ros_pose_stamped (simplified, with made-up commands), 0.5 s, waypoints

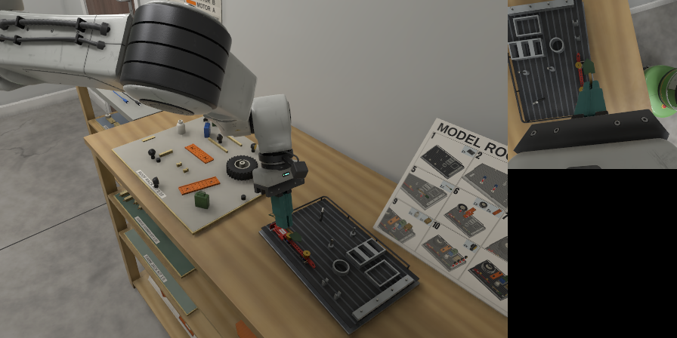R 686 -318 112, -11 -37 -92, -99 11 7, 3. Base. Camera 270 -661 649, 55 58 -60, 74 -67 3
pose: {position: {x: 0.6860, y: -0.3182, z: 0.1120}, orientation: {x: 0.658, y: -0.727, z: 0.102, w: 0.169}}
gripper: {position: 0.0034}
base: {forward: 0.0000, left: 0.0000, turn_left: 0.000}

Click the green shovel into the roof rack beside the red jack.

pose: {position: {x: 0.6838, y: -0.4524, z: 0.0943}, orientation: {x: 0.642, y: -0.742, z: 0.123, w: 0.149}}
gripper: {position: 0.0001}
base: {forward: 0.0000, left: -0.0001, turn_left: 0.000}
